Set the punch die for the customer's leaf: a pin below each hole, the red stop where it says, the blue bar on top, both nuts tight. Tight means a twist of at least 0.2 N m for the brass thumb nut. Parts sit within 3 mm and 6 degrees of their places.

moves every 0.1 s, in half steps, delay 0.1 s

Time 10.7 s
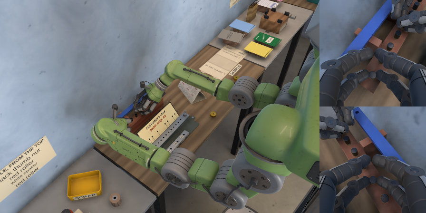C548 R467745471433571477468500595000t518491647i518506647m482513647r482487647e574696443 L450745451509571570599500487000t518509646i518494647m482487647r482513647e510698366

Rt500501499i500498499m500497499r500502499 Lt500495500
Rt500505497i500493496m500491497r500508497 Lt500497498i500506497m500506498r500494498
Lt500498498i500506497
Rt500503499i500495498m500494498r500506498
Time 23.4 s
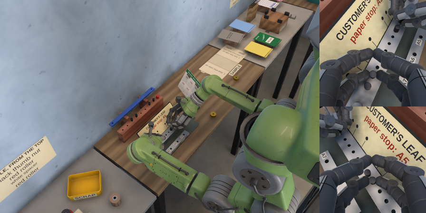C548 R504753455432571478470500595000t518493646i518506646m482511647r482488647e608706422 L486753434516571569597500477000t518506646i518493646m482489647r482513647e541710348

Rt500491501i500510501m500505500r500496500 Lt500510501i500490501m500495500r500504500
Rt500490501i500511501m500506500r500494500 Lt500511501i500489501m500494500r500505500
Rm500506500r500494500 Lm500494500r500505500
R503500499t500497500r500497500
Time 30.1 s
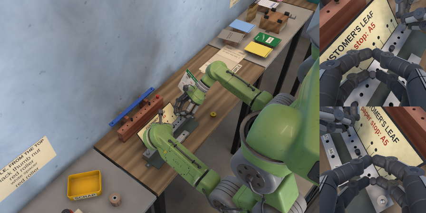C548 R513748466436571470458500591000t518493646i518506646m482512647r482488647e606704428 L495748444508571570599500489000t518505646i518492646m482488647r482512647e546710347

hold
hold
hold
R501500498 L501502498
R501504498 L503506499
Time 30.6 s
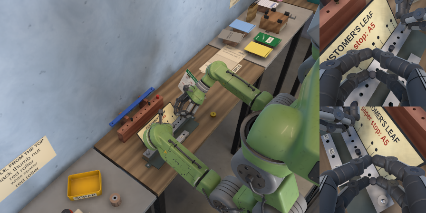C548 R513748466436571470458500591000t518493646i518506646m482512647r482488647e606704428 L495748444508571570599500489000t518505646i518492646m482488647r482512647e546710347

R501508498 L503508499501498498500
R501508498 L501508498
R501508498 L501508498500500500500
R501508498 L501508498
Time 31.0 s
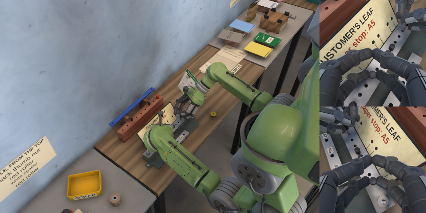C548 R513750466436570470458500591000t518493646i518506646m482512647r482488647e606705428 L495750444508570571599500490000t518505646i518492646m482488647r482512647e547711347

R501508498 L501508498
R501508498 L501508498
R503508499 L503508499
R503508499 L503510499
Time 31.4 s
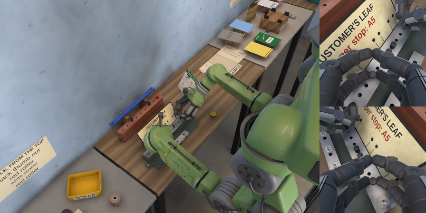C548 R513752466436571470458500591000t518493646i518506646m482512647r482488647e606705428 L495752444508570571599500489000t518505646i518492646m482488647r482512647e547711347

R501508498t500501500i500499499m500494498r500506498 L501510498t500499499i500502499m500505498r500495498
R501508498t500496500i500504500m500499499r500501499 L501508498t500505500i500497500m500500499r500500499
Rt500491501i500510501m500504500r500496500 L501504498t500511500i500491500m500496499r500505499
Rt500490501i500511501m500506500r500494500 Lt500512501i500490501m500494500r500506500
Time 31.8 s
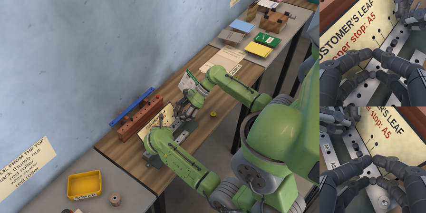C548 R513754466436571470458500591001t518491646i518508646m482512647r482488647e606706428 L495754444508570571599500489001t518508646i518491646m482487647r482513647e547712347

R501500498m500506500r500494500 Lm500494500r500506500
Rm500504500 Lt500504500i500496500r500503500
Rr500498500 Lm500499500r500501500
R501490498 L501492498
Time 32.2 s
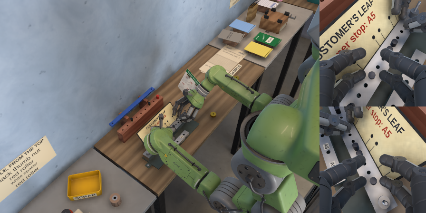C548 R513754466436571470458500591019t518483647i518518647m482518647r482482647e606706428 L495754444508570571599500489020t518518647i518482647m482482646r482518646e547712347

R501476498 L501482498
R495460502500506500500 L497466501500496500500
R482446508500516500500 L488448505500492500500
R468438512500526500500 L475440511500484500500
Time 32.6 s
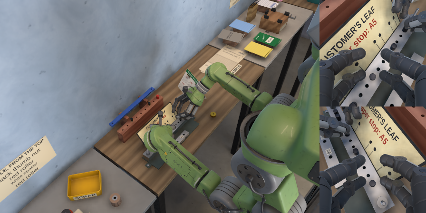C548 R511746467434570474463500593020t518482647i518518647m482518647r482482647e606704428 L494748445506571571600500492020t518518646i518482646m482482646r482518646e546710347

R459442516500532500500 L461438517500476500500
R453450519500534500500 L452444521500470500500
R449460522500534500500 L448454523500468500500
R446474522500534500500 L446470527500468500500
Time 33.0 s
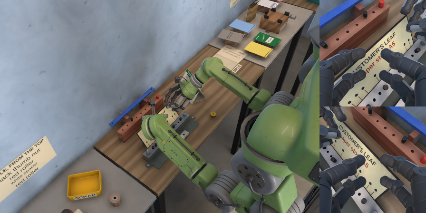C548 R502737471430571488484500599020t518482647i518518647m482518647r482482647e604702428 L485737448493571570599499510020t518518646i518482646m482482646r482518646e544707350

R444488526502536501500 L442486529500468500500
R440502528502536501500 L437502531499468502500
R438514532502536501500 L435514534499470502500
R438520532502534501500 L437522534499472502500
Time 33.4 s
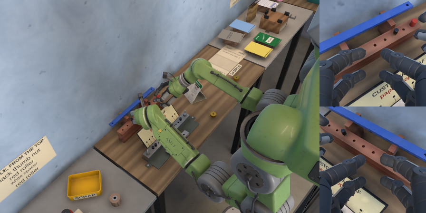C548 R489735478430571507510500600020t518482647i518518647m482518647r482481647e598700430 L471735455477571566594499533021t518518646i518482646m482482646r482518646e538705357

R445520529500532500500 L445522529502474501500
R456516521500526500500 L458518522502478501500
R472512514502518501500 L473512515501484503500
R486506508502510501500 L487504507
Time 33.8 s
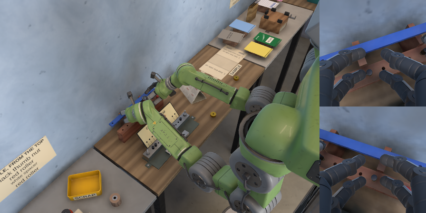C548 R478739484433571521530501595020t518482647i518518647m482519647r482481647e588699432 L459740462466571562587499549021t518518646i518482646m482482646r482518646e532703365

hold
L501498498500498500500
hold
hold
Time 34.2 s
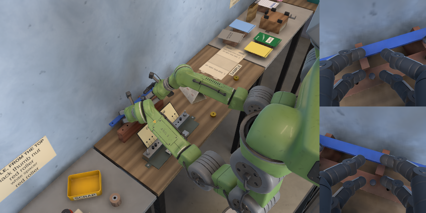C548 R477740485433571523533500594020t518482647i518518647m482519647r482481647e586699433 L458740462464571561586500551021t518518646i518482646m482482646r482518646e532703366

hold
R501500498
R501500498 L501500498
hold
hold
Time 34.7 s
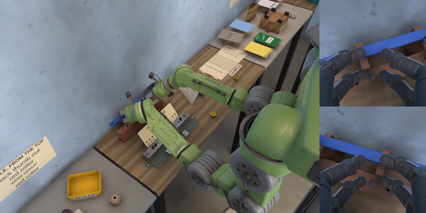C548 R476740485433571523533500594020t518482647i518518647m482519647r482481647e586699433 L458740462464571561586500551021t518518646i518482646m482482646r482518646e532703366

hold
R503510499 L501508498
R503520499t500504500i500497500m500497500r500504500 L501518498t500497500i500502500m500502500r500498500
R501522498t500506500i500495500m500494500r500506500 L501522498t500495500i500505500m500504500r500496500
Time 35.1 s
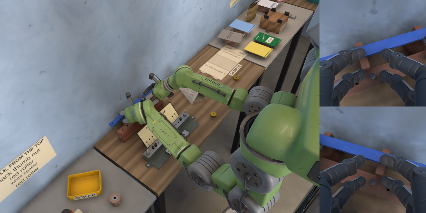C548 R477742485433571523533500594020t518483647i518518647m482518647r482482647e586699433 L458742462464571561586500551020t518518646i518482646m482482646r482518646e531703366

R501518498t500506500i500495500 L501520498m500504500r500496500
R501510498t500506500i500495500m500494500r500506500 Lt500495500i500505500m500504500r500496500
Rt500506500i500495500m500494500r500506500 L504504497t500495500i500505500m500504500r500496500
Rt500506500i500495500m500497500r500503500 Lt500495500i500505500m500504500r500496500
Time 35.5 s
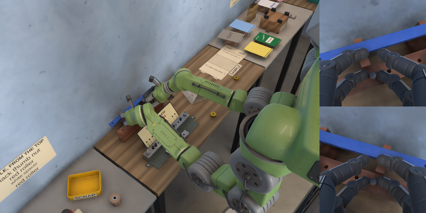C548 R476745485433571523533500594007t518490647i518513647m482513647r482487647e586700433 L458745462464571561586500551009t518512646i518487646m482486646r482514646e532704366

R504500497t500505500i500495500m500499499r500501499 Lt500495500i500505500m500505500r500495500
R503500499i500494500 Lt500495500i500505500m500499500r500501500
Rt500502499i500498499m500495498r500505498 Lt500496500i500505500m500499500r500501500
Rt500505497i500493496m500490496r500511496 Lt500499499i500502499m500505498r500495498
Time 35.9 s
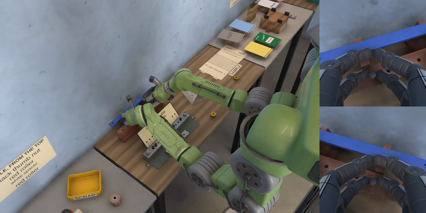C548 R477745485433571523533500594000t518495648i518508647m482513647r482487647e586700433 L458745462464571561586500551000t518506647i518492647m482487647r482513647e532704366

Rt500504497i500495497m500491497r500509497 Lt500495497i500508496m500512496r500488496
Rt500504498m500492498 Lt500498498i500504497m500507498r500493498
hold
Lm500506498r500494498
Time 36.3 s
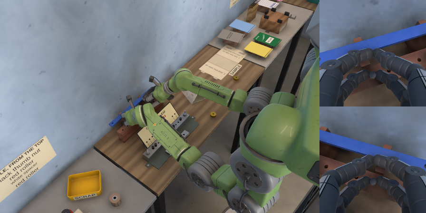C548 R476745485433571523533500594000t518495646i518508646m482512647r482489647e586700433 L458746462464571561586500551000t518506646i518493646m482488647r482512647e532705366

hold
R501490498 L501490498i500503499
R501476498t500503498i500496498 L501474498
R511460492500494500500 L508460493500506500500
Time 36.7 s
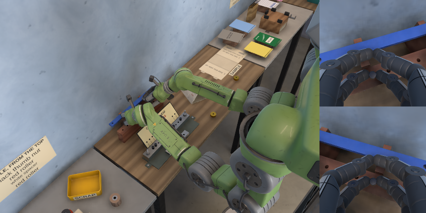C548 R476744485433571523533500594000t518495646i518508646m482512647r482488647e586700433 L458744462464571561586500551000t518506646i518493646m482488647r482512647e532704366

R526448482500484500500 L522448480499516502500
R541446475500476500500 L538446469499524502500
R553454468500468500500t500502499 L549452461500532500500
R557468463500464500500i500497498 L552466456500536500500
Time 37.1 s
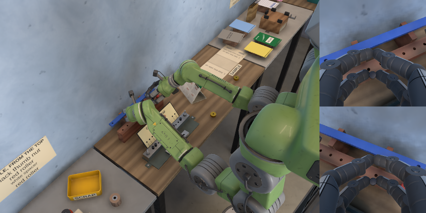C548 R483734481431571515521500598000t518495646i518508646m482512648r482488647e590698432 L464734458472571565592501540000t518506646i518493646m482488647r482512647e534703362

R559480464500462500500 L552478456500538500500
R556494465500462500500i500497499 L550494457500538500500
R556508465500462500500 L549510458501538498500
R556526465498462499500 L550528459499538497500
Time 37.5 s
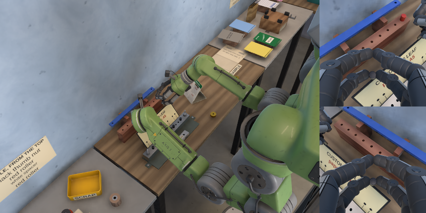C548 R495731472429571496493499600000t518495646i518508646m482512648r482488647e599699429 L475731448490571570599501513000t518506646i518493646m482488647r482512647e537703355

R555542467498462499500 L551544458498538499500
R553552468500464500500 L549554458500538500500
R549556470500466500500 L544556463500534500500
R538550478498474499500 L532550472500524500500
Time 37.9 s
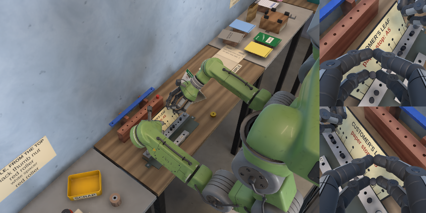C548 R506740465433571477467499594000t518495646i518508646m482512648r482488647e604701427 L486740440509571570599501486000t518506646i518493646m482488647r482512647e541706350

R521542487498486499500 L518544485499514497500
R507526495t500503499 L507528495
R503512499 L504512497500502500500
hold
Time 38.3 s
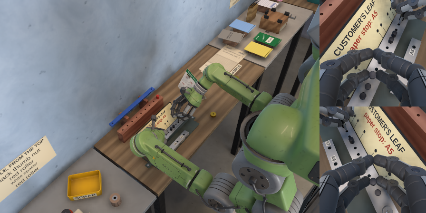C548 R510748463436571470458500591000t518495646i518508646m482512648r482488647e606703427 L489748437516571569597500477000t518506646i518493646m482488647r482512647e542708349

hold
hold
hold
hold
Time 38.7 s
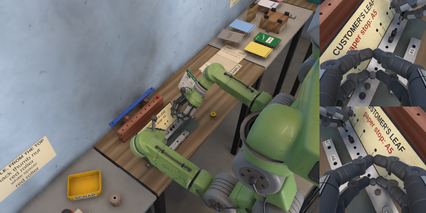C548 R510748463436571470458500591000t518495646i518508646m482512648r482488647e606703427 L490748437516571569597500477000t518506646i518493646m482488647r482512647e542708348

R501500498
R501504498 L500502500
R501506498502498501500 L501506498
R503508499 L503508499
R503508499500500500500 L503510499
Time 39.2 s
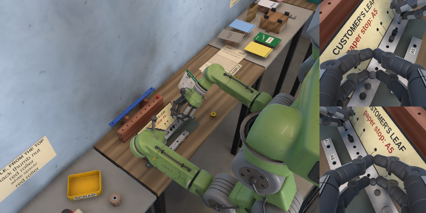C548 R510749463436571470458499591000t518495646i518508646m482512648r482488647e606704427 L490750437516571569597500477000t518506646i518493646m482488647r482512647e542708349

R501508498 L501510498
R501508498 L501508498
R503510499t500502499 L501508498
R503510499 L501508498
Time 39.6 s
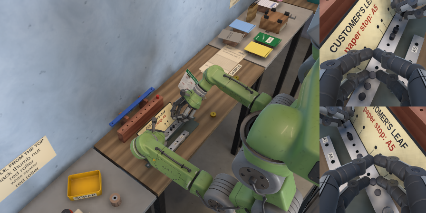C548 R510751463436571470458500591000t518495646i518508646m482512648r482488647e606704427 L490752437516571569597500477000t518506646i518493646m482488647r482512647e542709349

R501508498 L501508498
R501508498 L503508499
R501508498t500498499i500500499m500496497r500505498 L503508499t500501500i500500499m500503498r500497498
R503506499t500491500i500506500m500502499r500498499 L501506498t500507500i500494500m500498499r500502499
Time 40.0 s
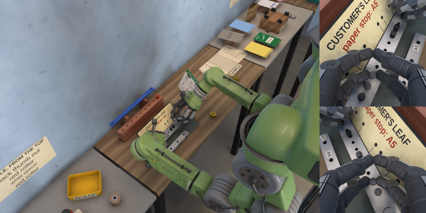C548 R510754463436571470458500591000t518495646i518508646m482512648r482488647e606705427 L490754437516571569597500477000t518506646i518493646m482488647r482512647e542709348

Rt500487500i500510500m500506499r500494499 L501504498t500511501i500489501m500494500r500506500
Rt500489501i500510501m500506500r500494500 Lt500510501m500494500r500506500
Rr500495500
Lr500502500
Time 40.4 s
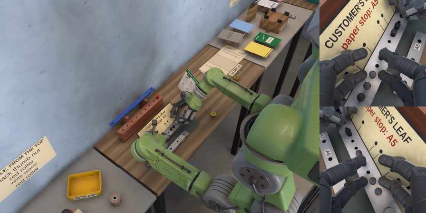C548 R510754463436571470458500591018t518483646i518517646m482517647r482483647e606705427 L490755437516571569597500477017t518517647i518484647m482483647r482517647e542710348

R501498498i500501500r500499500 L500496500
R501488498 L500482500
R500472500i500499500 L498466499
R494454510500502500500 L485446503503502502500
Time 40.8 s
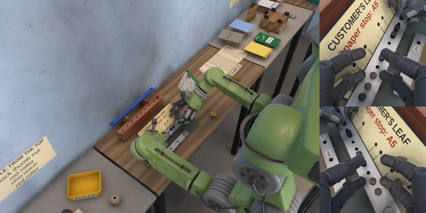C548 R510752463436571470458500591021t518482647i518519646m482518647r482482647e606705427 L489752437516571569597500477020t518518647i518482647m482482646r482518646e542709349

R486442522t500498500i500502500m500502500r500498500 L465430510507504504500t500502500i500497500m500498500r500502500
R475434536500504500500 L443426516510506506500t500505500i500495500m500495500r500505500
R467436550500506500500 L426432522513508505500
R459450562500506500500 L414454530513508505500
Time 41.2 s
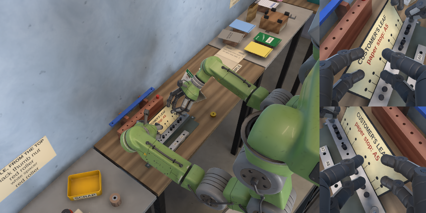C548 R506740469435571472460500592024t518480647i518520646m482520647r482480647e602701431 L480738440516567573596505474026t518521647i518479647m482479646r482521647e536705352

R450468568500506500500 L408478538512508507500
R447492569500506500500 L407500544512506507500
R449512570500508500500 L407512547510504506500
R453522563 L414516543510504506500
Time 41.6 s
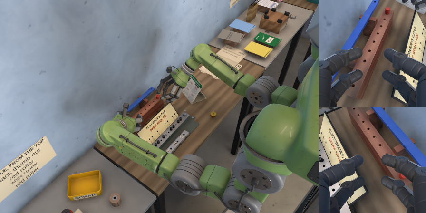C548 R495735484434571474464501593025t518480647i518520646m482520647r482480647e591695443 L460734449519561577594511469030t518523647i518477647m482477647r482523647e518699361

R461520554502506501500 L424514538508504507500
R472514537 L444512526506502506500
R486508522 L464508514
R496504507503502499500 L485504506
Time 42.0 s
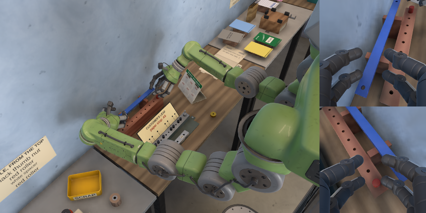C548 R486739495433571476467501594025t518480647i518520646m482520647r482480647e583692453 L444737457520557580593515466030t518523647i518477647m482477647r482523647e501691369

R503500499 L499498502501500503500
hold
R503498499
hold
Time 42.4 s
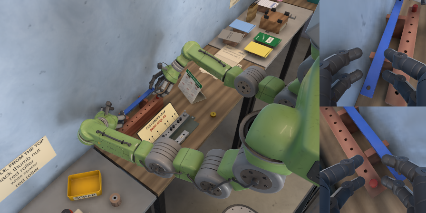C548 R486740495434571477467500595025t518480647i518520646m482520647r482480647e582691453 L443737457519557580593517466030t518523647i518477647m482477647r482523647e498689370

hold
R500508500
R503516499499502502500
R504520497
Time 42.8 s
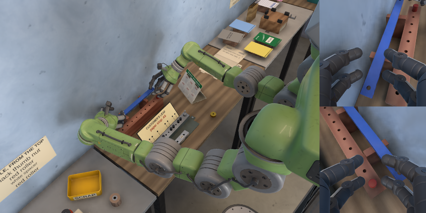C548 R486741495433571477468500595025t518480647i518520646m482520647r482480647e581691454 L443738457519557580593516466030t518523647i518477647m482477647r482523647e498689370

R504520497t500503500i500498500m500497500r500503500
R503518499t500505500i500495500m500494500r500505500
R503514499t500505500r500505500
R503508499t500505500i500495500m500494500r500505500
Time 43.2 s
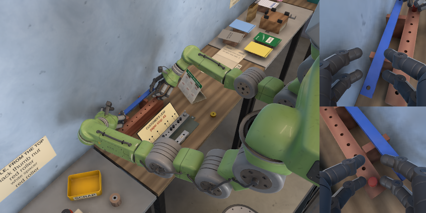C548 R486746495433571477468500595019t518483647i518518646m482517647r482483647e582693454 L443738457519557580593517466030t518523647i518477647m482477647r482523647e498689370

Rt500505500i500495500m500494500r500505500
Rt500505500i500495500m500494500r500505500
Rt500505500i500495500m500499499r500500499
Rt500505500i500495500m500500499r500500499
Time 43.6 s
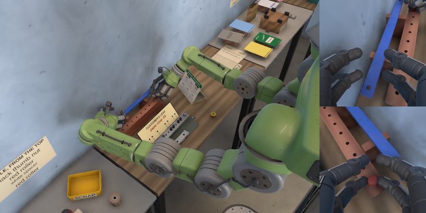C548 R486746496433571477468500595007t518489647i518512647m482513648r482485648e582693454 L443738457519557580593517466030t518523647i518477647m482477647r482523647e498689370

R501500498t500505500i500495500
Rt500505500i500495500
Rt500501500i500497500m500499500
Rt500503498i500495497m500493498r500507498
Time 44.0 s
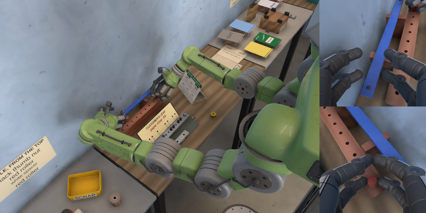C548 R486746495433571477468500595000t518494647i518508647m482514647r482484647e581693454 L443738457519557580593517466030t518523647i518477647m482477647r482523647e498689370

Ri500495497
Rt500507496i500490494m500487495r500512495
Rt500502499i500497498m500495498r500505498
R503496499i500497499m500495498
R503482499
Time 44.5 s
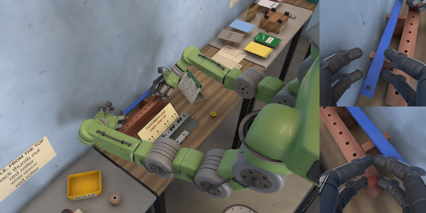C548 R486746495433571477468500595000t518495646i518507646m482513647r482485646e582693454 L443738457519557580593517466030t518523647i518477647m482477647r482523647e498689370

R503464495500498500500
R513448473500492500500
R526440450500484500500
R537442429500476500500
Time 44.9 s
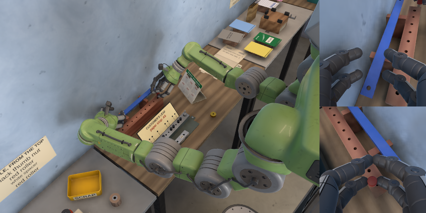C548 R488738492434571475465500594000t518494646i518507646m482513647r482485646e583692452 L443738458519557580593516466030t518523647i518477647m482477647r482523647e498689370

R543450414500470500500
R548472406500468500500
R549496404498468499500e530516459
R551520405497472501500
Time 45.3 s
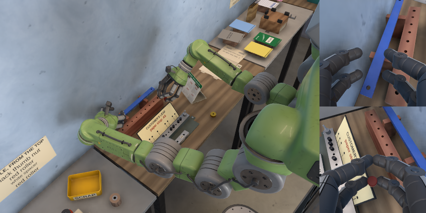C548 R497730474440571463447499585000t518494646i518507646m482513647r482485646e589692444 L443738457519557580593517466030t518523647i518477647m482477647r482523647e498689370

R553536410497474501500
R553548413498476499500
R552556419498478499500
R550568436498482499500
